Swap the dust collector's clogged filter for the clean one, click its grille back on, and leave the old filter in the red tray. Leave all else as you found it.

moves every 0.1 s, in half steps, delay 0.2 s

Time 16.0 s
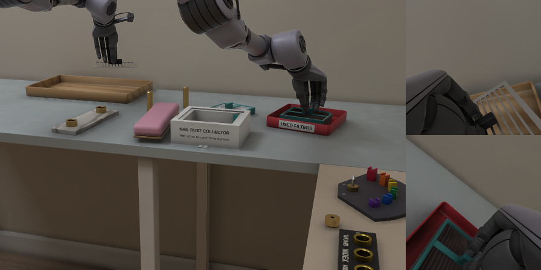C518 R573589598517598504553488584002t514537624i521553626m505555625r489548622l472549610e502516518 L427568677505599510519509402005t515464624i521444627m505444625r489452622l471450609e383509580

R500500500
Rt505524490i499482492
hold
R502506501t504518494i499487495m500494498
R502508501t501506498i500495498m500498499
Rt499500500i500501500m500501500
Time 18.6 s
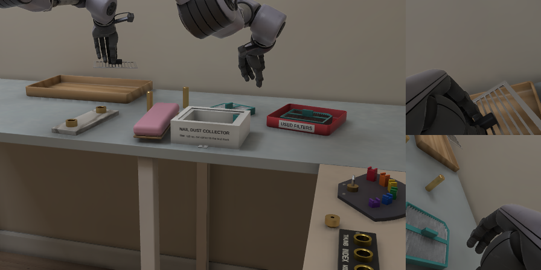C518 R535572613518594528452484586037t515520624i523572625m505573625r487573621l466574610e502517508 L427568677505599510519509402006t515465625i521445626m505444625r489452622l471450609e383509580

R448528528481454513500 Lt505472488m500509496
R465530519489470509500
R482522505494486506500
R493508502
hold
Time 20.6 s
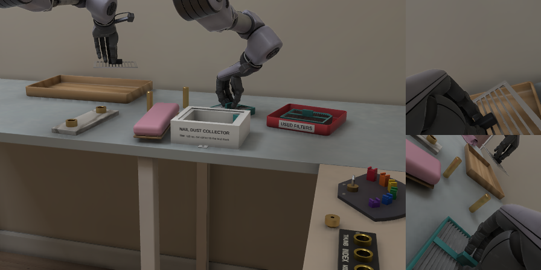C518 R520591620501598517423490563013t514531624i522559625m505558625r488556622l470556610e497512540 L427568677505599510519509402006t515465625i521445626m505444625r489452622l471450609e383509580

Rt501504500i500496500m500500499
Rt501506500i500495500m500501499
Rt501506500i500499500
Rt501503499i500498499m500499500r500498500l500498500
Rt501510496i499493497m500497499
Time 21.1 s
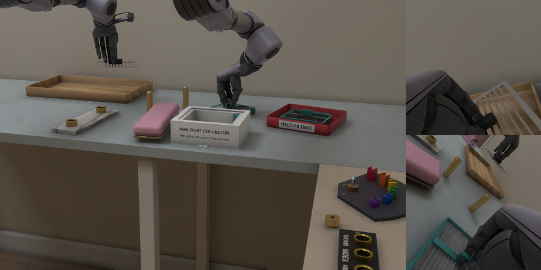C518 R520591620501598517423490563005t514536625i521555626m505557625r489551622l471553610e497512540 L427568677505599510519509402006t515465625i521445626m505444625r489452622l471450609e383509580

R497506497t502516494i499489496m500495498r500499500
R497496497t503519493i499488495m500494498
R499482498
R501456498i499488495 Li498523489
R502434501t502512496i499491497m500496498
R500422500t503513496
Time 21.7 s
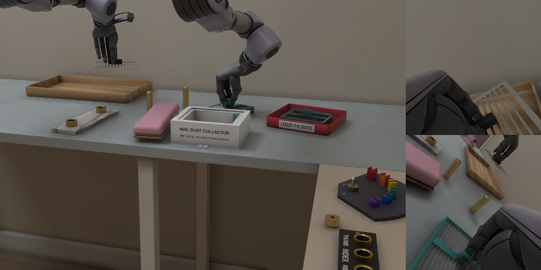C518 R520590619501598517423490563003t514538624i521554625m505556625r489550622l471551610e497513538 L427568677505599510519509402006t515465625i521445626m505444625r489452622l471450609e383509580

R500424500500498500500t503515494i499490496m500495497
R500442500t503518493i499489495
R500462500t503519493i499488495m500495498
R500482500t503518493
hold
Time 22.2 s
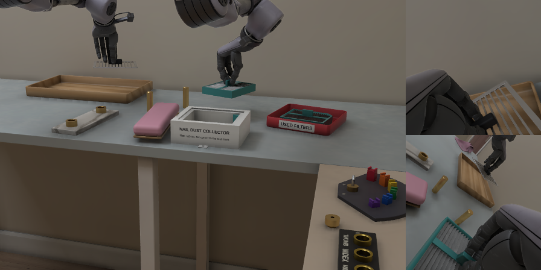C518 R520573619501598517423490562003t514537624i521554625m505556625r489550622l471551610e500515530 L427568677505599510519509402005t515465625i521445626m505444625r489452622l471450609e383509580

hold
B499500499
B490499489
B475498473
R500502492m500493497r500499500 B461498458
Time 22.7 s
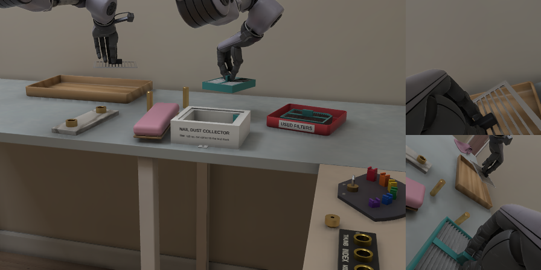C518 R520570619501598517423490563003t514538624i521555625m505556625r489550622l471551610e500515529 L427568677505599510519509402005t515465625i521445626m505444625r489452622l471450609e383509580

B455499453
B459499458
B473499472
hold
hold
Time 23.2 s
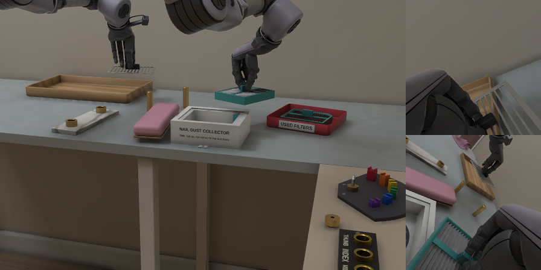C518 R529571582503599517432490573002t514538624i521554625m505556625r489549622l471551610e497515499 L445569652506599509505509401005t515465625i521445626m505444625r489452622l471450609e388509565

hold
hold
hold
hold
hold
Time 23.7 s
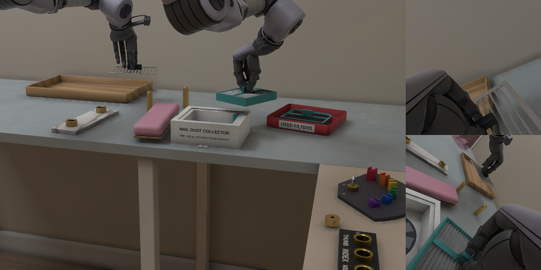C518 R530570581503598517433490573002t514538624i521554625m505556625r489549622l471551610e497515496 L446568652506599509504509401005t515465625i521445626m505444625r489452622l471450609e388509563

hold
R489492492500514500500
R478486485500528500500
R464488472500542500500
R458492467502552500500
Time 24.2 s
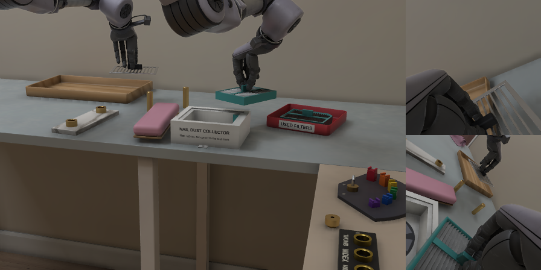C518 R528569581504598517437490577002t514538624i521554625m505556625r489549622l471551610e496515494 L447568653506599509504509401005t515465625i521445626m505444625r489452622l471450609e388509563

R452496467502560500500
R452500467502560500500
R452504469502560500500
R456506469502558500500
R454512467502560500500
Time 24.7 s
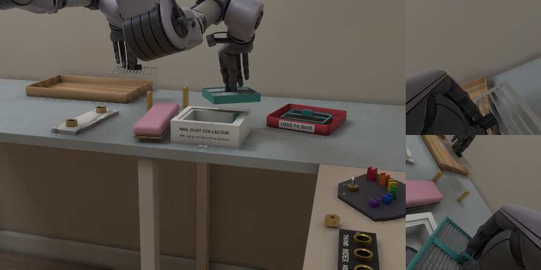C518 R518568572512598514479489597002t514538624i521554625m505556625r489549622l471551610e481524475 L446568652506599509504509400005t515465625i521445626m505444625r489452622l471450609e388509563

R456518469502556500500
R465524477500544500500
R476528484500530500500
R489524492
R496520497498504500500t504517494
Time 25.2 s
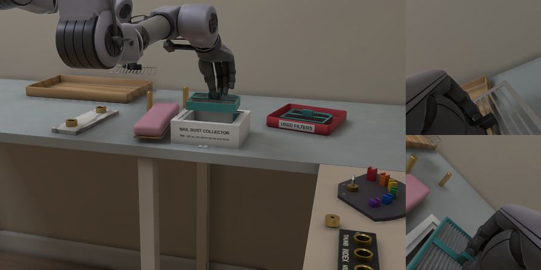C518 R508571565516598509522487597002t514538624i521554625m505556625r489549622l471551610e454528469 L446568652506599509504509400005t515465625i521445626m505444625r489452622l471450609e388509563

hold
hold
R500500500
hold
R500500500500500498500
R500502500505498491500
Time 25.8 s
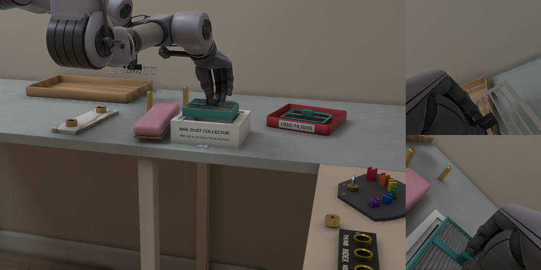C518 R507575564517598508528488595003t515537624i521554625m505555625r489549622l471551610e450528470 L446568652506599509504509400005t515465625i521445626m505444625r489452622l471450609e388509563

R498506500508494487500
R498512498506496489500
R498514498503498494500
R496512497
R495506495
